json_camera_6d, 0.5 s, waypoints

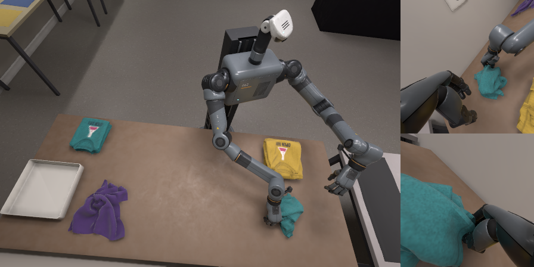R 375 445 1011, -8 50 86, 10 87 -49, 0, tips 16 44 121, 25 59 124, 6 59 124, -13 54 121. L 633 244 918, -9 50 86, 48 -73 47, 36, tips 17 -20 124, 26 -73 125, 6 -74 124, -15 -74 121. Base. Camera 1085, 7 -49 -87
{"right": {"position": [0.375, 0.445, 1.011], "rotation": [0.992, -0.049, 0.116, 0.100, 0.866, -0.490], "gripper": 0.000, "thumb": [0.016, 0.044, 0.121], "index": [0.025, 0.059, 0.124], "middle": [0.006, 0.059, 0.124], "ring": [-0.013, 0.054, 0.121]}, "left": {"position": [0.633, 0.244, 0.918], "rotation": [-0.870, -0.461, 0.176, 0.485, -0.735, 0.474], "gripper": 0.036, "thumb": [0.017, -0.020, 0.124], "index": [0.026, -0.073, 0.125], "middle": [0.006, -0.074, 0.124], "ring": [-0.015, -0.074, 0.121]}, "base": [0.000, 0.000, 0.000]}

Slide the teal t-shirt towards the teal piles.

{"right": {"position": [0.357, 0.426, 0.986], "rotation": [0.992, -0.050, 0.115, 0.104, 0.842, -0.529], "gripper": 0.000, "thumb": [0.020, 0.063, 0.111], "index": [0.024, 0.043, 0.118], "middle": [0.006, 0.051, 0.121], "ring": [-0.013, 0.054, 0.121]}, "left": {"position": [0.633, 0.244, 0.918], "rotation": [-0.870, -0.461, 0.176, 0.485, -0.735, 0.474], "gripper": 0.036, "thumb": [0.017, -0.020, 0.123], "index": [0.026, -0.073, 0.125], "middle": [0.006, -0.073, 0.124], "ring": [-0.015, -0.074, 0.121]}, "base": [0.000, 0.000, 0.000]}
